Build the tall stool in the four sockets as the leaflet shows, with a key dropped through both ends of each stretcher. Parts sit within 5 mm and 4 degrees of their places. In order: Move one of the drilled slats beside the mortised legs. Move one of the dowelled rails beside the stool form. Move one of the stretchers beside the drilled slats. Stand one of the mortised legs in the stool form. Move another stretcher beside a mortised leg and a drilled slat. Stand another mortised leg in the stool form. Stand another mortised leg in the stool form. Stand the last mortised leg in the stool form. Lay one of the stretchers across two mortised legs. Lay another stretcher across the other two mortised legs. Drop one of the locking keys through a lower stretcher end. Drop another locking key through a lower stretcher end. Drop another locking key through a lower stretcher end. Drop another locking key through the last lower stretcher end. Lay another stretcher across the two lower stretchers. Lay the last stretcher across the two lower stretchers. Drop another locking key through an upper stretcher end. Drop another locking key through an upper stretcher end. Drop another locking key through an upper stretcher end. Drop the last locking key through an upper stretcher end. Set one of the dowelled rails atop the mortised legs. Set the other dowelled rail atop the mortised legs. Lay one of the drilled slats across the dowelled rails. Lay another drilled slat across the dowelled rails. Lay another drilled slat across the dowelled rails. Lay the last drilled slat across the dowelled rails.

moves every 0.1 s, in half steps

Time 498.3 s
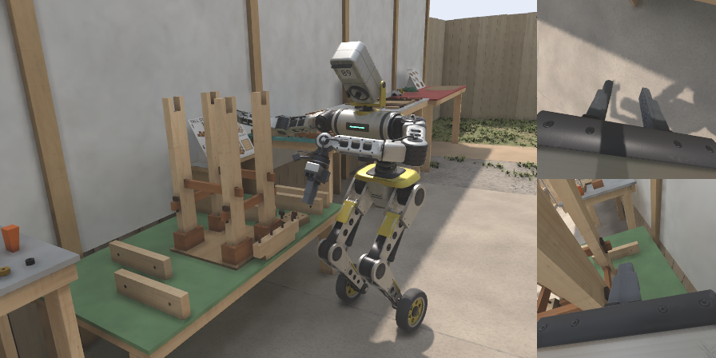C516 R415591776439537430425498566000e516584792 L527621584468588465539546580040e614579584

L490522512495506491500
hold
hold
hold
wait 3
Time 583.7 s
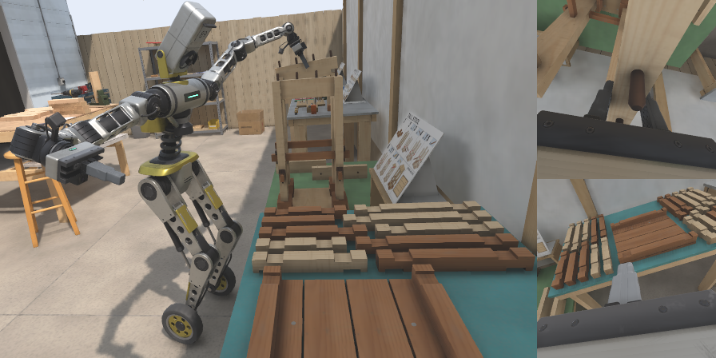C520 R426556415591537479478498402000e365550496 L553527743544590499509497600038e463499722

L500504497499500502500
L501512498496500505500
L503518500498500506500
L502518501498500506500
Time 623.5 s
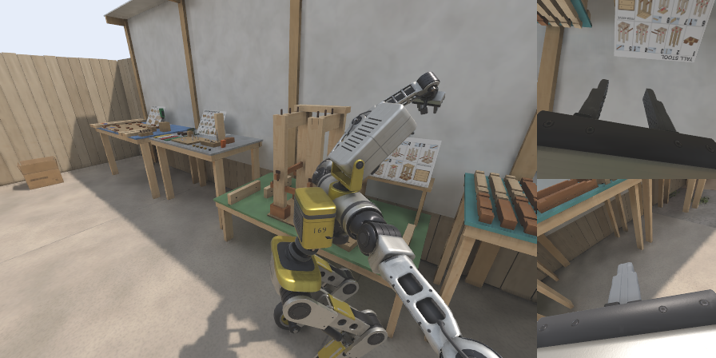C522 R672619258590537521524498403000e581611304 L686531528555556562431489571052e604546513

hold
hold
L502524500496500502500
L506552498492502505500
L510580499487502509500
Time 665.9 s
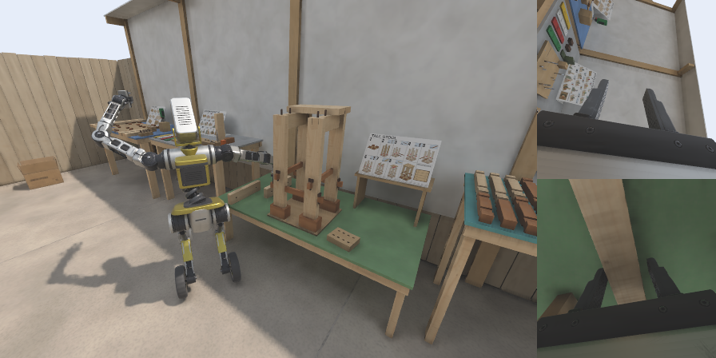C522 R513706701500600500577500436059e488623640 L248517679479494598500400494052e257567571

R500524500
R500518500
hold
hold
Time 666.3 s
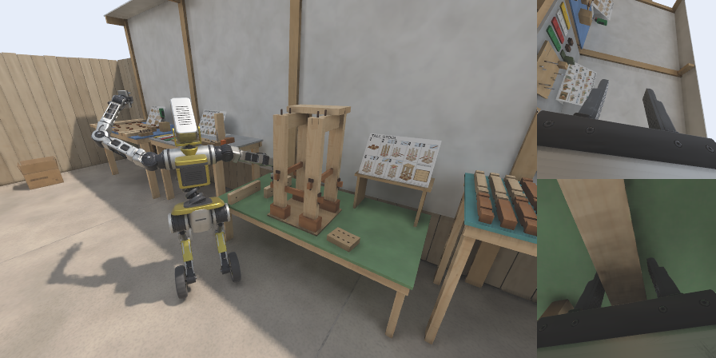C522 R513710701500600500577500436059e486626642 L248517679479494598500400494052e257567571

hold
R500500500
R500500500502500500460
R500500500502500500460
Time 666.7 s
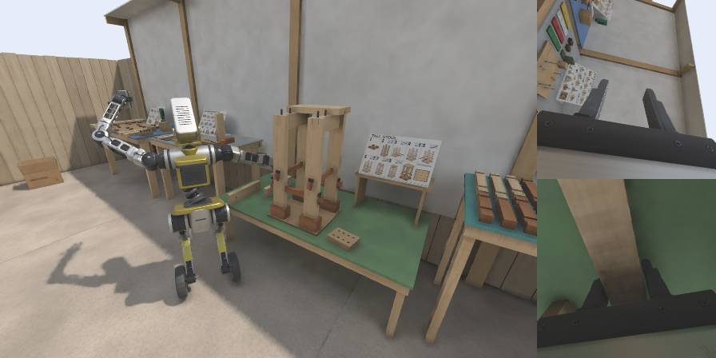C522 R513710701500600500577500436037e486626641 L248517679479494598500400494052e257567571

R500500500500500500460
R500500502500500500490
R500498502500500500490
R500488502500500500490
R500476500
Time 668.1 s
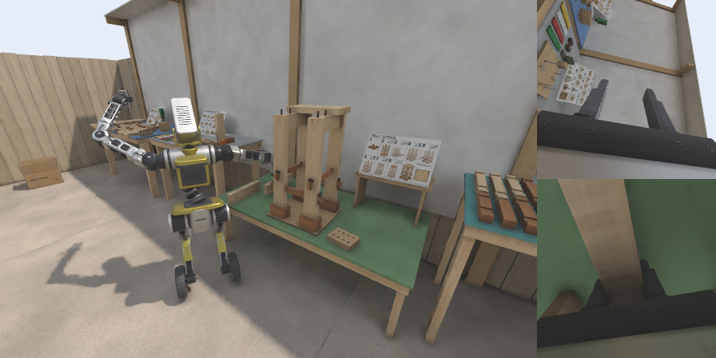C522 R513703702500600500577500436038e489620639 L248517679479494598500400494052e257567571

R516452523512500501500
R523426536520498502500
R525408546524496502500
R522396548526496502500
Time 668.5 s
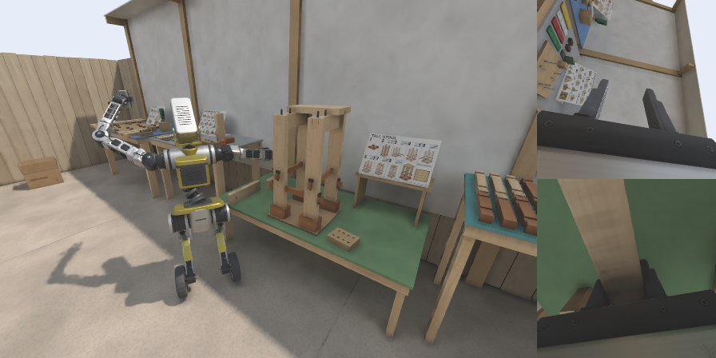C522 R518689709498599512578509438038e492614638 L248517679479494598500400494052e257567571

R517394545526496504500
R513394543526496506500
R509394543526494506500
R501392542526492506500
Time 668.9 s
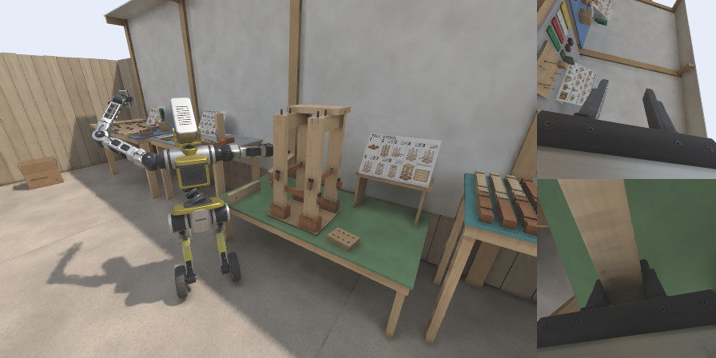C522 R520667718493595530580523444038e494606636 L248517679479494598500400494052e257567571

R497390540525492508500
R491390537527492510500
R485390535527492510500
R480388531527492508500
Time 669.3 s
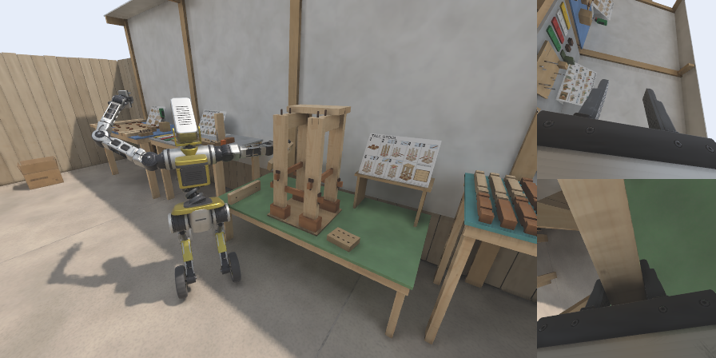C522 R518644726485587547581539455038e494603636 L248517679479494598500400494052e257567571

R474388528527490510500
R470388522527490510500
R466390520525490512500
R463390513525490512500
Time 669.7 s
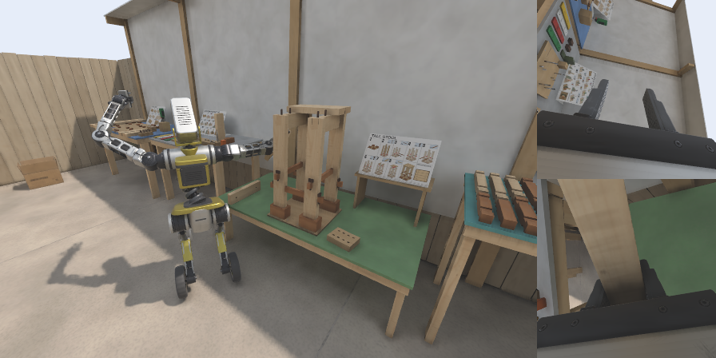C522 R512620731474575561580552470038e493602637 L248517679479494598500400494052e257567571

R457392511525490512500
R456390503525490510500
R452390498525490510500
R452394494523490510500
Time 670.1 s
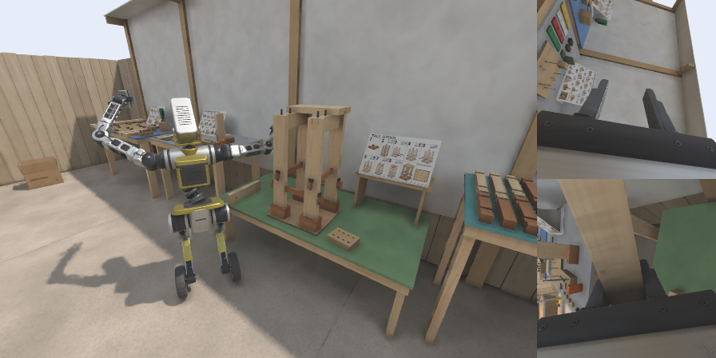C522 R503598732464561571577562486038e493601638 L248517679479494598500400494052e257567571

R451394490523490510500
R447396486521490508500
R445398482521490508500
R443400482519490507500
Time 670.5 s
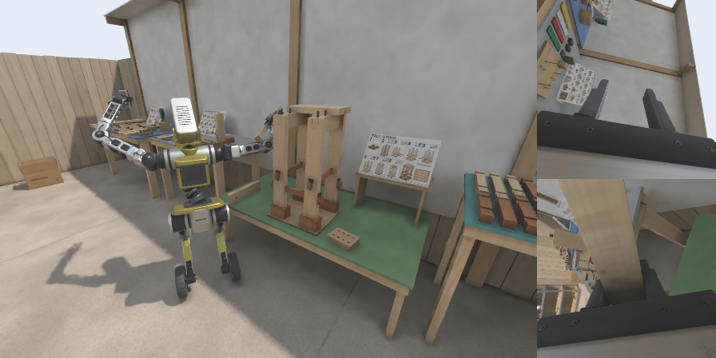C522 R492576729455547576573568501038e491600641 L248517679479494598500400494052e257567571

R444402478517490507500
R442402476517490507500
R440404473518490505500
R438406473518490505500
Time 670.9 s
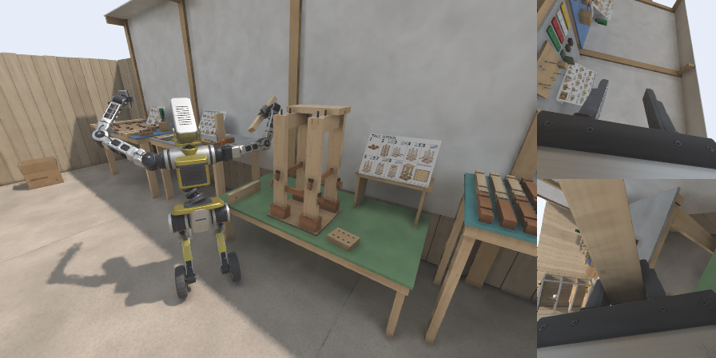C522 R479556724448535577569571514038e487596648 L248517679479494598500400494052e257567571

R436408471516492503500
R436410471514492503500
R434410469514490503500
R432412469514490503500
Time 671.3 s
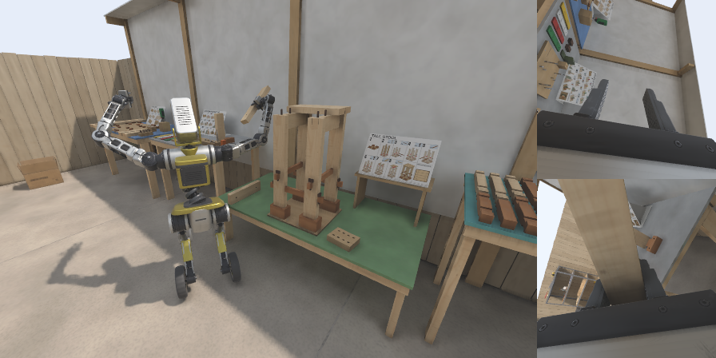C522 R466537717442527577566571526038e480589654 L248517679479494598500400494052e257567571

R432414469512492503500
R430418467510492501500
R428418467512490501500
R426420466512490501500
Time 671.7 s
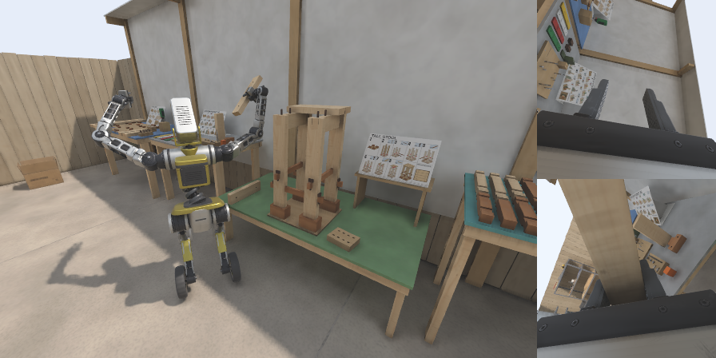C522 R451519710437520575563569535038e472578658 L248517679479494598500400494052e257567571

R426422466508490501500
R426422464508490501500
R425424462508490499500
R423428462508490499500
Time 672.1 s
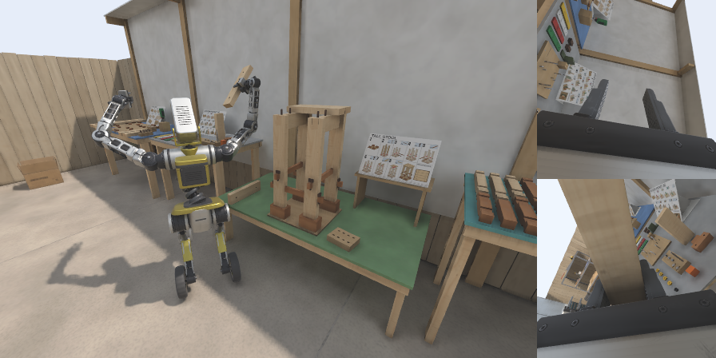C522 R435503703431517571560567543038e463565658 L248517679479494598500400494052e257567571

R421430460508490499500
R421432460506490498500
R423434458506490498500
R435446463504492500500
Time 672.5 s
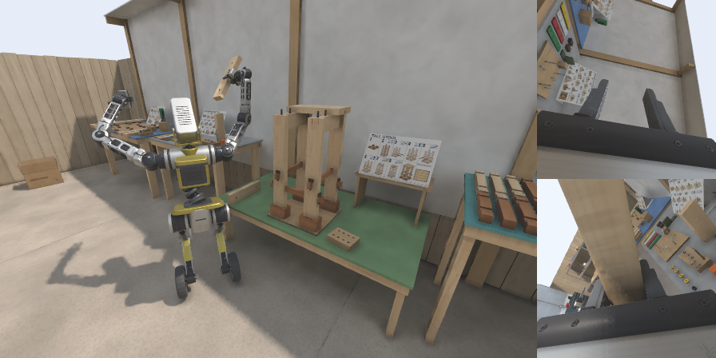C522 R418489694426515566558564550038e452552654 L248517679479494598500400494052e257567571

R452460472504494500500
R475478486
hold
hold
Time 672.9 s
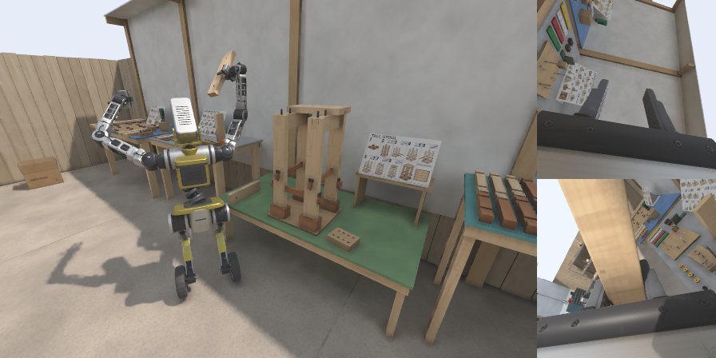C522 R411483691424514564557563553038e448547651 L248517679479494598500400494052e257567571

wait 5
R500498498
hold
hold
B496500504
B483500513
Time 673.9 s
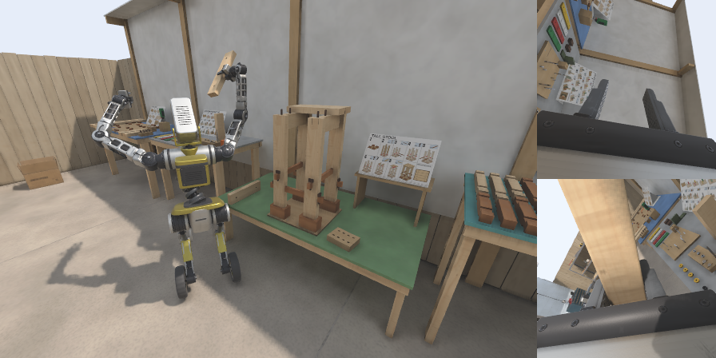C522 R411484691424514563556564553038e448548651 L248517678479495598500400495052e257567570

B468499524
B458499531
L500496494 B458499531
B469499524
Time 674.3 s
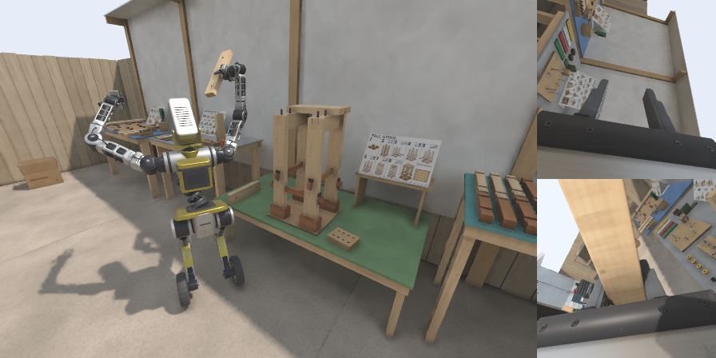C522 R408483679420514558552563557038e448548642 L246516656472494596501400494052e264567546

B487500512
R500500506 L500504506 B509500508
B528500515
B540501525
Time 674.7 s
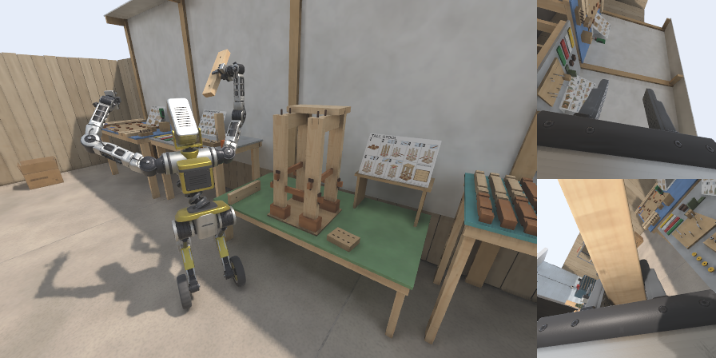C522 R402483679417514554549564559038e444547645 L242516647467494594501400494052e264567542

B544501529
B538501526
B524500517
B508500505
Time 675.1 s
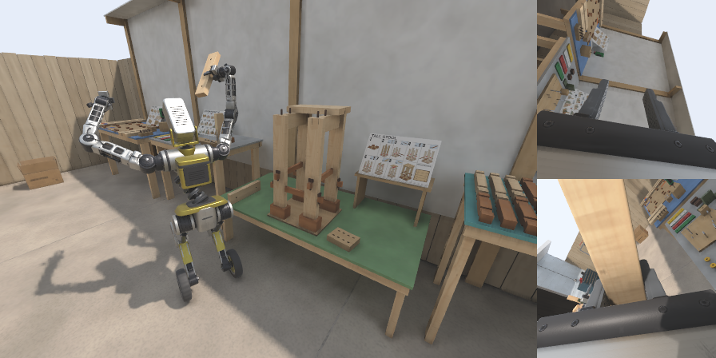C522 R384484695413515547545564563038e429547663 L227517651460495592501400495052e257567547

B499500493
B497500484
B498500476
L500500504 B500500469
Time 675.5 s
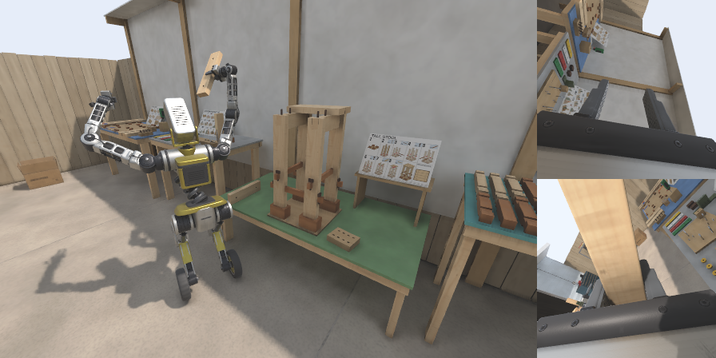C522 R390483694415514551547563561038e433547660 L231517656464494593501400494052e257567551

R502498498 L502500502 B500500461
B500500454
B500500447
R502496498 B501500441
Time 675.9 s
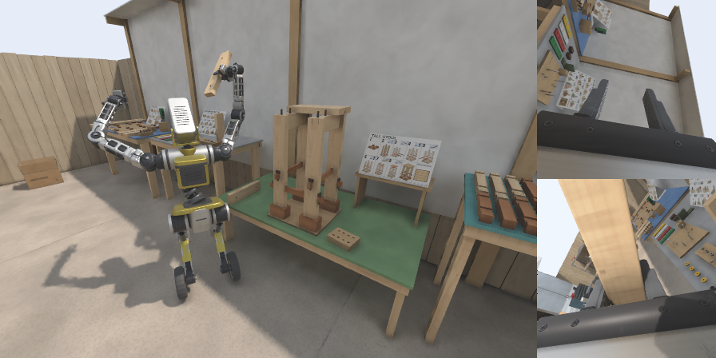C522 R407483691423514562555564554038e444547652 L244517676477494597500400494052e255567568

R502498500 B501500435
L502498500 B500500430
L502498500 B500500426
B500500423
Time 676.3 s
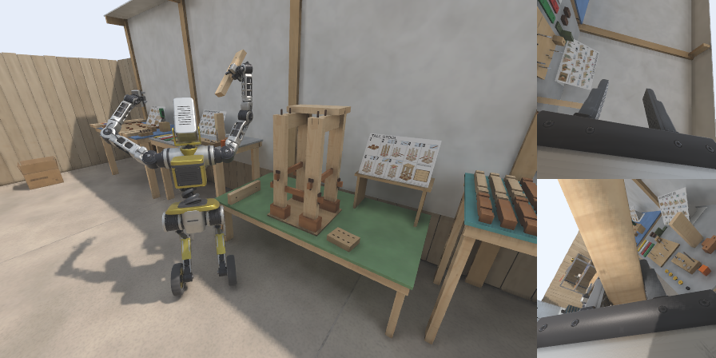C522 R431484682437514577565564541038e460548637 L269517701497494600499400494052e257567594

B500500420
B500500418
B500500416
L500500500 B500500416
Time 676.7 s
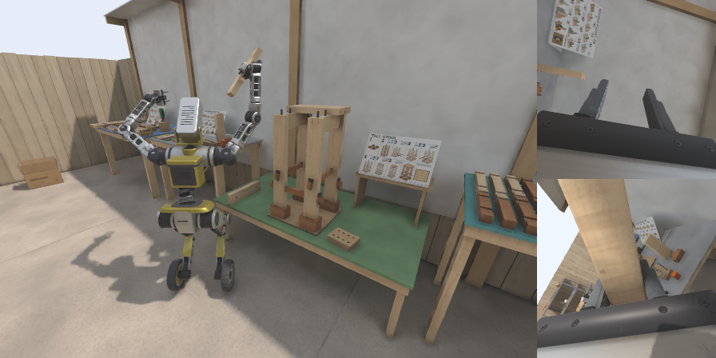C522 R456484666458514590573564524038e473548615 L304517724522494597498400495052e266567622

B500500417
B500500419
B500500422
B500500425
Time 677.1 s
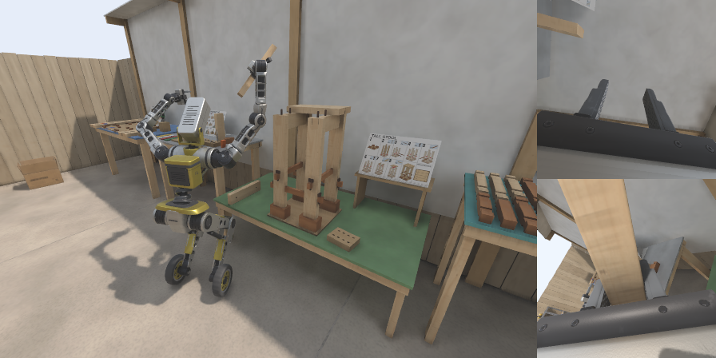C522 R475484647478514597577564508038e481548590 L338517737542495590497400496052e282567648

L498500498 B500500428
B500500433
B499500438
B499500444
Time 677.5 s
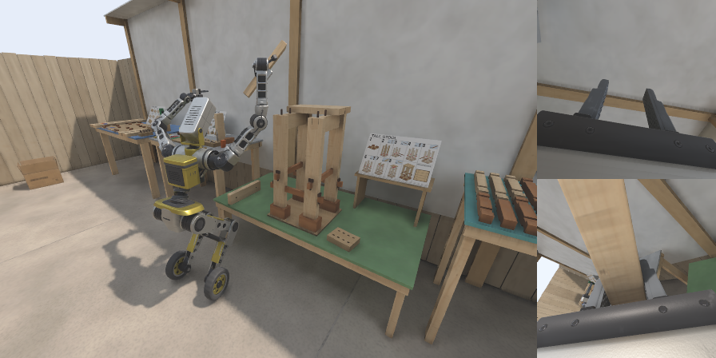C522 R488484625499514599577564492038e482548569 L374517741560494580496400496052e299567666

B500500451
L498500500 B501500458
R498498502 B500500465
L496500500 B500500473
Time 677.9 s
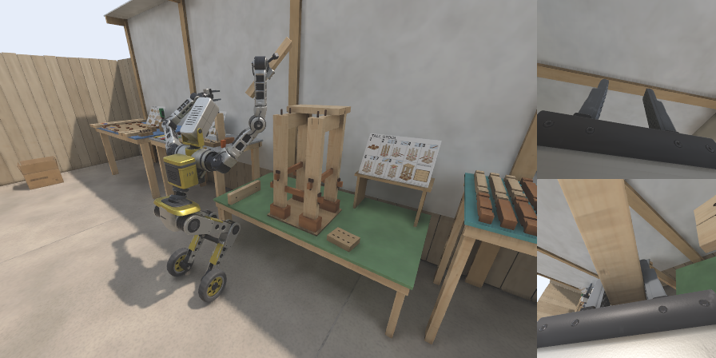C522 R495484607514514598575564480038e481548555 L400517740572495569495400497052e312567675

B500500482
L496500502 B500500490
R498498504
hold
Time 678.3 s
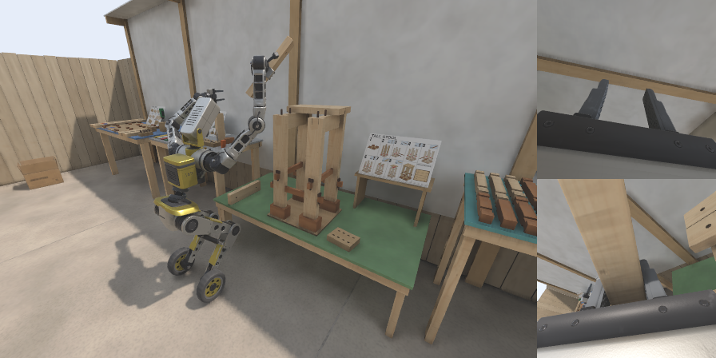C522 R496484603518514597574564477038e480548551 L405517739574494567495400497052e316567678

hold
hold
hold
R510508497504504504500
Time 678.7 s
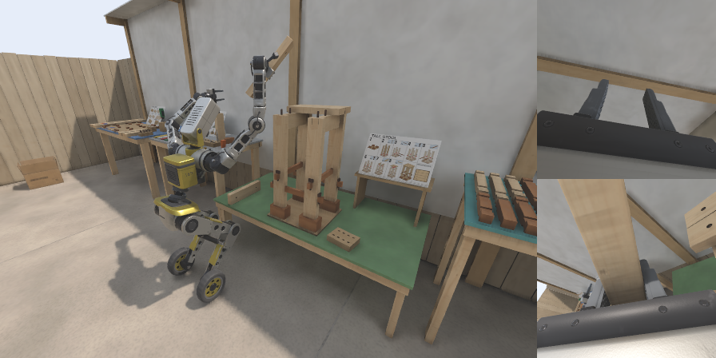C522 R496484603518514597574564477038e480548552 L405517739574494567495400497052e316567677

R525520494509508511500
R541532491513512517500
R547538489514516521500
R549540488516516523500
